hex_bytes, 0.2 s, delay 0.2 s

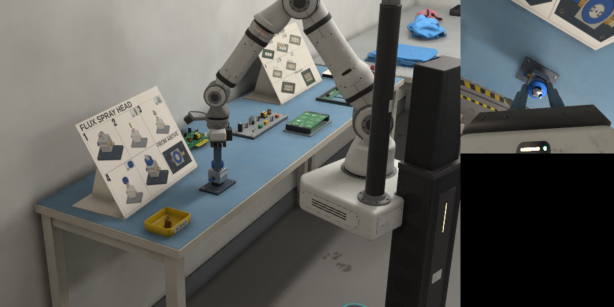R -42 835 1935, 0 100 0, -7 0 100, 38. Camera 918, 0 38 92, 100 0 0

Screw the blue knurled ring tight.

80080080080080080084C
